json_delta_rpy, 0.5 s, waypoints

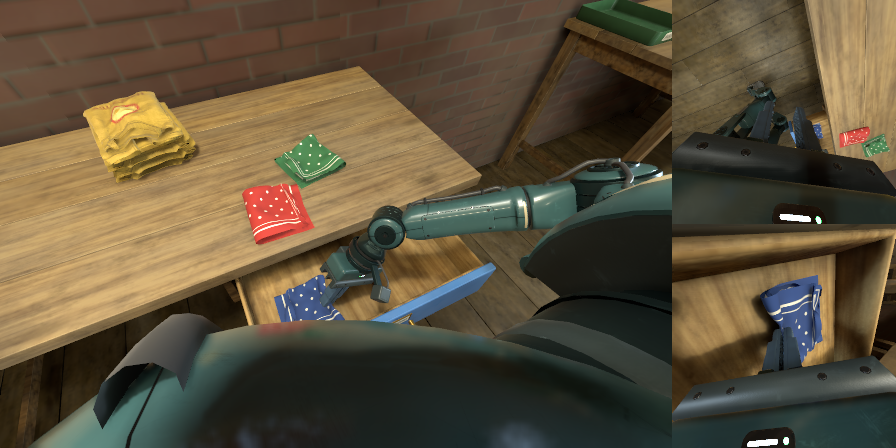R 339 -126 724, -2 57 -82, -4 82 57, 2. L 281 347 1094, 7 -5 -100, 83 -55 9, 29. Base. Head -25 52. Camera 97 -32 1305, 56 -26 -79, -42 -91 0

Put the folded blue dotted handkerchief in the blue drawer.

{"right": {"position": {"x": 0.1, "y": -2.2, "z": 1.4}, "grip": 0.16}, "left": {"position": {"x": 0.2, "y": 0.1, "z": -1.0}, "rotation": {"roll": -0.1, "pitch": -0.2, "yaw": -0.1}}, "base": {"forward": -0.6, "left": 0.5, "turn_left": 0.0}}
